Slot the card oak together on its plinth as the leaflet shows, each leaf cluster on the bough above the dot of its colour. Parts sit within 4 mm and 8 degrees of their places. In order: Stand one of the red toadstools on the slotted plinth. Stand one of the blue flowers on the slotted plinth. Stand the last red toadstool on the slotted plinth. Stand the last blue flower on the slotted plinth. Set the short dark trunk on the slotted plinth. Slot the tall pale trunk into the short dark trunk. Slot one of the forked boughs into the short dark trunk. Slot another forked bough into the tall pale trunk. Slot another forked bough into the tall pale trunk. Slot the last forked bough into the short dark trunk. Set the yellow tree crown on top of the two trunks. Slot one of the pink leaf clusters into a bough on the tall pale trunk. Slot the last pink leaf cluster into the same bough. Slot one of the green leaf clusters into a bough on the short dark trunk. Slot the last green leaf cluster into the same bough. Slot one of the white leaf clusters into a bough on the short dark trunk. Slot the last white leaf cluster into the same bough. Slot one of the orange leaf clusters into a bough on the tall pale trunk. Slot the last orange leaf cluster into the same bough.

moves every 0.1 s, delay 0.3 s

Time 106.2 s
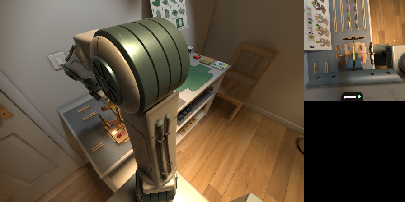C544 R457608361527593526571500429003e498520288

R500505500
R500504500
R500503500
hold
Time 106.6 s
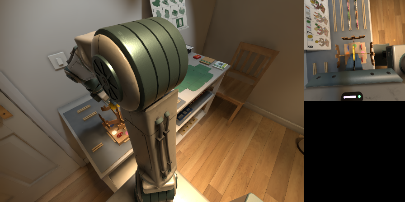C544 R457611361527593526571499429003e497520289

hold
R500500500
hold
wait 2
R500500500500500500523
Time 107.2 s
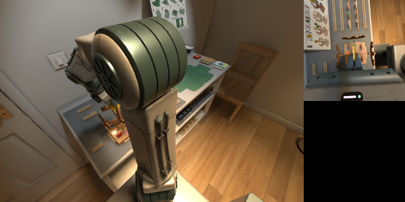C544 R456612361527593526571500429003e497520290

hold
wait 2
R500497500
R500488500
R502478502
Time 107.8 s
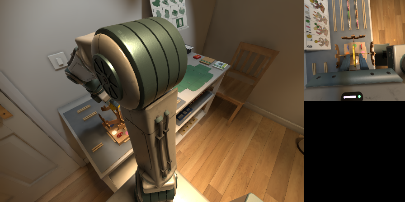C544 R456612361527593526571500429026e497520290

R507470505500500501500
R514475510499500502504
R525496517497500503500
R531516523496500504500
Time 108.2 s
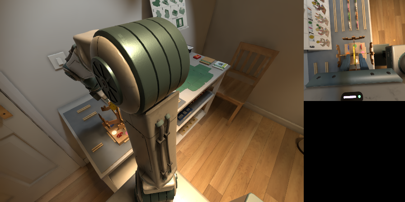C544 R457608361527593527571500429026e498520287

R532529524495501505500
R530533521495500505500
R528535520495500505500
R527536520495500505500
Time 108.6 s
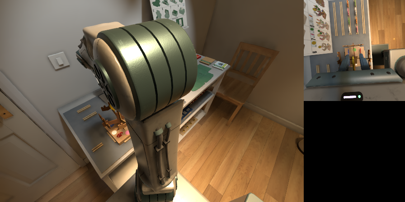C544 R466604368523595523571500429030e499519286

R527537519495500505500
R527537519495500506500
R527537519495500506500
R527537519495500505500
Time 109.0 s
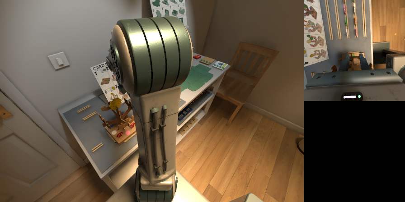C544 R479619378516598515571499429030e501521298

R526537519495500505500
R525537518496500505500e520517539
R522537516497500504500e521519536
R517536511497500503500e516519531
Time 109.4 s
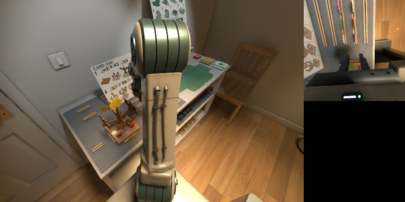C544 R490635386507600506571499429030e505525314

R508533506
R502528502
R500520500
R500513500
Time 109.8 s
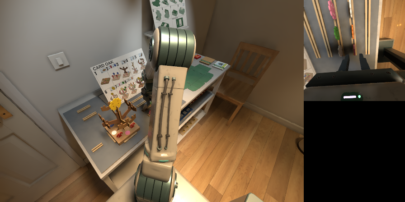C544 R499652393501600500571499429030e513533329

R500506500
hold
hold
R500499499500500500470
